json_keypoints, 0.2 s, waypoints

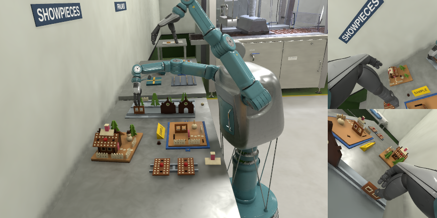R 638 -300 96, 0 0 -100, 30 95 0, 16, tips 15 31 125, 21 62 126, 4 62 125. L 496 9 525, 6 0 -100, -100 0 -6, 96, tips 15 12 123, 21 -106 124, 4 -106 125. Base. Camera 747 1290 711, -16 -91 -39, -98 20 -6
{"right": {"points": [639.0, -300.4, 215.8, 633.0, -317.1, 95.8, 643.9, -282.7, 95.9], "thumb": [15.1, 31.1, 124.6], "index": [21.1, 62.4, 125.7], "middle": [3.7, 62.0, 125.1]}, "left": {"points": [488.7, 9.1, 644.3, 438.1, 9.3, 521.0, 553.9, 9.3, 528.1], "thumb": [15.2, 12.0, 123.1], "index": [21.2, -105.7, 124.2], "middle": [4.1, -106.2, 125.3]}, "base": [0.0, 0.0, 0.000]}

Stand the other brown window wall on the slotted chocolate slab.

{"right": {"points": [639.0, -300.4, 213.8, 632.8, -317.2, 93.8, 644.1, -282.7, 93.9], "thumb": [15.3, 30.3, 124.7], "index": [21.1, 63.1, 125.8]}, "left": {"points": [488.7, 9.2, 644.4, 438.1, 9.3, 521.0, 553.9, 9.4, 528.1]}, "base": [-0.1, -0.2, 0.000]}
